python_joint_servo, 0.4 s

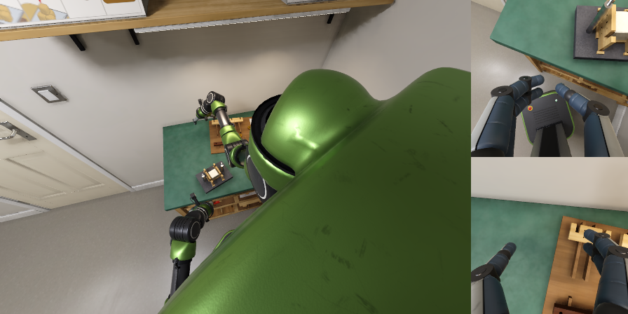R joints 34 34 65 41 -80 73, 682 -544 948, 38 -25 -89, -48 -88 4, 107, tips 0 -63 146, 12 61 147, -12 61 147. L joints -56 -12 121 19 -68 113, 322 -119 929, 44 -13 -89, -36 -93 -5, 18, tips 0 18 145, 12 -17 146, -12 -17 147. Torso joints 690. Base. Head -54 57. Camera 74 -58 1681, 32 -43 -84, -81 -59 0
right.servo_j([0.598, 0.586, 1.128, 0.714, -1.389, 1.278])
right.gripper.move(0.107)
right.move_thumb(0.000, -0.063, 0.146)
right.move_index(0.012, 0.061, 0.147)
right.move_middle(-0.012, 0.061, 0.147)
left.servo_j([-0.972, -0.209, 2.106, 0.335, -1.186, 1.974])
left.gripper.move(0.018)
left.move_thumb(0.000, 0.018, 0.145)
left.move_index(0.012, -0.017, 0.146)
left.move_middle(-0.012, -0.017, 0.147)
torso.move(0.690)
base.move(0.000, 0.000, 0.000)
head.move(-0.936, 1.003)

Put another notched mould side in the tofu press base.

right.servo_j([0.718, 0.716, 0.849, 0.713, -1.269, 1.405])
right.move_thumb(0.000, -0.062, 0.145)
left.servo_j([-0.971, -0.210, 2.107, 0.336, -1.186, 1.973])
left.move_middle(-0.012, -0.018, 0.147)
